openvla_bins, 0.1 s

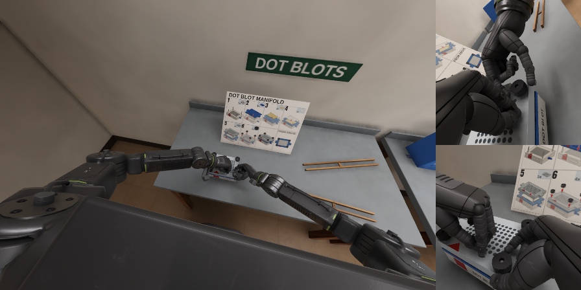R 88 142 715, -70 39 59, 1 -83 56, 20, tips 13 17 105, 13 62 106, 5 37 62, -8 34 55, -18 33 50. L 43 132 725, 16 57 81, -95 30 -2, 0, tips 14 -41 102, 19 -42 105, 5 -34 100, -8 -36 47, -19 -35 43. Base. Camera 748, 0 -56 -83

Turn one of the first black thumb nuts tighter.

128 128 128 128 128 128 39 128 129 128 128 127 128 128 128 128 128 128 128 128 128 128 128 128 128 128 128 128 0 126 135 132 129 124 130 128 125 130 127 127 127 128 128 128 128 128 128
